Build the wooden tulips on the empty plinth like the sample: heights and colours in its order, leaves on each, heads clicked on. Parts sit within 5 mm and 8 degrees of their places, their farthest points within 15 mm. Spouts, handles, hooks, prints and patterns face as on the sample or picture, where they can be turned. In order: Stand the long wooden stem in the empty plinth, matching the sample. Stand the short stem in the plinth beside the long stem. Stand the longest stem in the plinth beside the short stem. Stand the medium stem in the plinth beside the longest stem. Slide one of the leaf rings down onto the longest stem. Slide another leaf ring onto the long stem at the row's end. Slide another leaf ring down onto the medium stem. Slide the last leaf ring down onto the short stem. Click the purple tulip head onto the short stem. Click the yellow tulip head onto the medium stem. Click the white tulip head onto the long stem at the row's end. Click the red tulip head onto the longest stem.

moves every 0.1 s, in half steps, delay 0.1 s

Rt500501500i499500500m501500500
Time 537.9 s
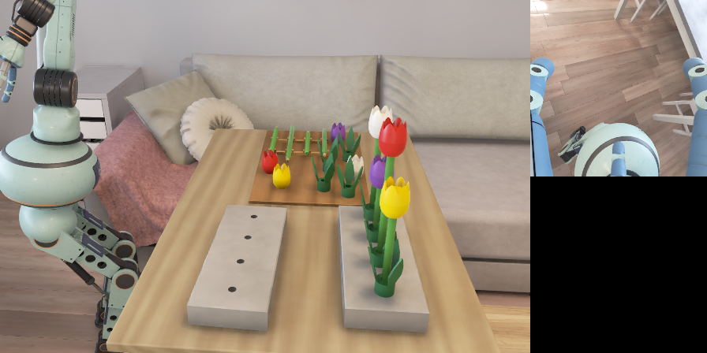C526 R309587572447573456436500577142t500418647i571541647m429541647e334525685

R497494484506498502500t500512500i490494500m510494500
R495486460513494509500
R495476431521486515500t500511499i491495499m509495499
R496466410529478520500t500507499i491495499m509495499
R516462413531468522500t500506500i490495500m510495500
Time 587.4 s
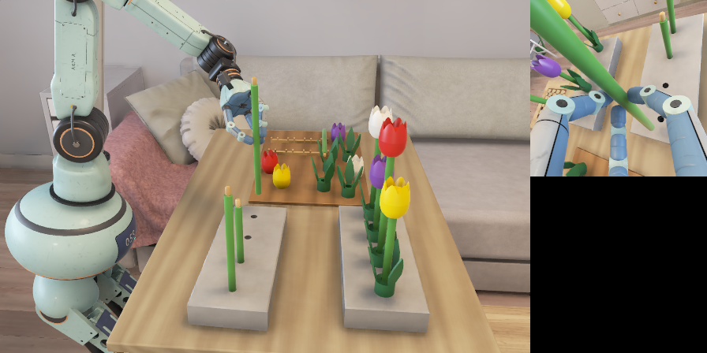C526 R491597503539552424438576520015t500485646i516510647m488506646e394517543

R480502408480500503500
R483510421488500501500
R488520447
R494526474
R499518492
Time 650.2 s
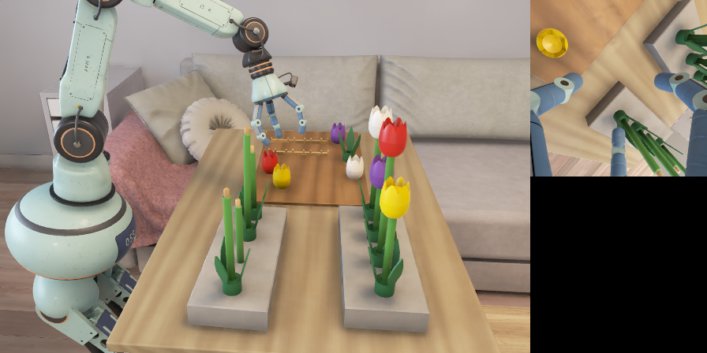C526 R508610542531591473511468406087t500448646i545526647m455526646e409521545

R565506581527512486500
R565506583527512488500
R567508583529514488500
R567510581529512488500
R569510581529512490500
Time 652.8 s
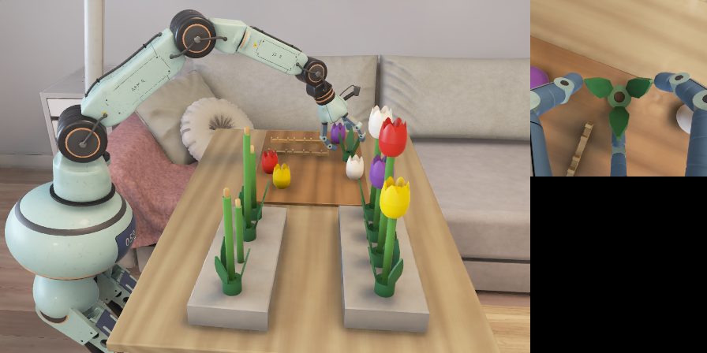C526 R559639603549586515482527406087t500448646i545526647m455526646e452554565

R506526500
R504518500t500505500i496498500m504498500
hold
R500502502t500505500i496498500m504498500
Rt500505500i496497500m504497500
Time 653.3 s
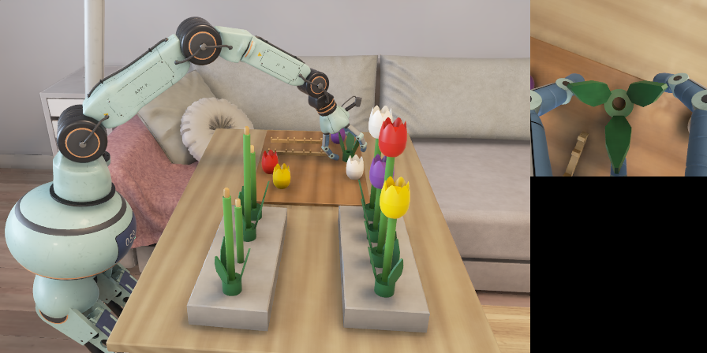C526 R560646603550585516482528406080t500453646i542524647m458524646e455557566

Rt500505500i496497500m504497500
Rt500505500i496497500m504498500
Rt500504500i496498500m504498500
Rt500504500i495498500m504498500
Rt500504500i495498500m504498500
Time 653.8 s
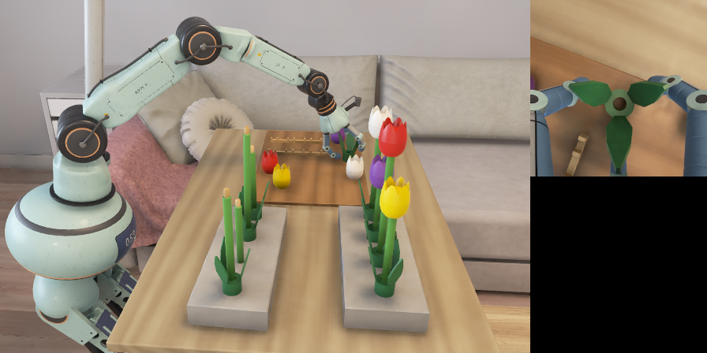C526 R560646603550585516482528406069t500459646i537521647m463521647e455557566

Rt500504500i496498500m504498500
Rt500504500i496497500m504498500
Rt500504500i496497500m504498500
Rt500504500i496497500m504497500
Rt500504500i495498500m504497500
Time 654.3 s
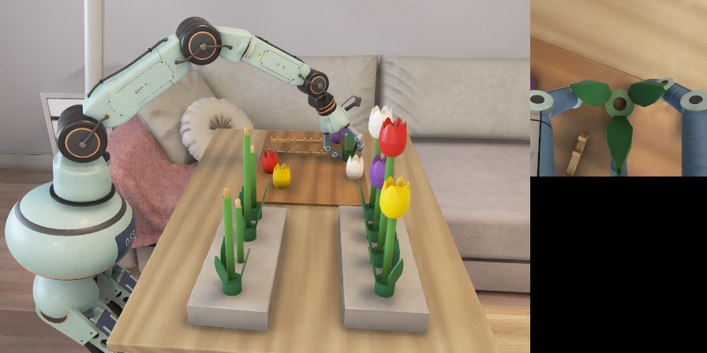C526 R560646603550585516482528406056t500465646i531518647m468518647e455557566

Rt500504500i495498500m504497500
Rt500504500i495498500m504498500
Rt500504501i500499500m500501500
Rt500504501i501500500m499501500
Rt500504500
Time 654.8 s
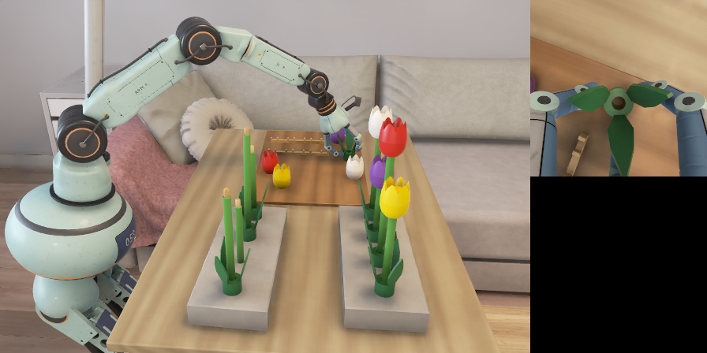C526 R560646603550585516482528406045t500470646i526515647m472516647e455557566

Rt500506500
Rt500506500
Rt500505500
Rt500501499i498499499m501499499
Rt500505497i491495497m508495497
